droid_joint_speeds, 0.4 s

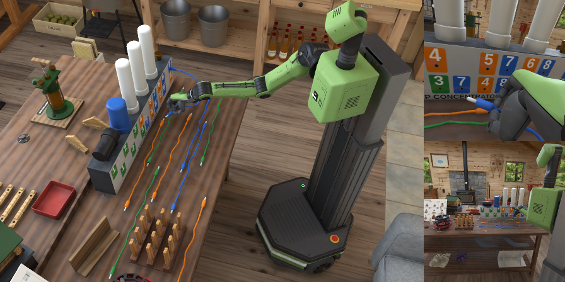R joints 18 28 86 -63 68, 615 -411 882, 41 11 -90, 50 -86 12, 0, tips 18 36 106, 19 54 107, 7 43 68, -10 40 60. Torso joints 726. Base. Camera 908 978 2345, -22 -61 -76, -94 33 0

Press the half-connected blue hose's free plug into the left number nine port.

[0.40, 0.15, -0.05, -0.87, 0.55, 1.00, 0.003, 0.011, -0.008, 0.002, -0.014, -0.009, 0.000, 0.003, -0.007, 0.000, 0.003, -0.006, 0.000, 0.000, 0.000, 0.000]
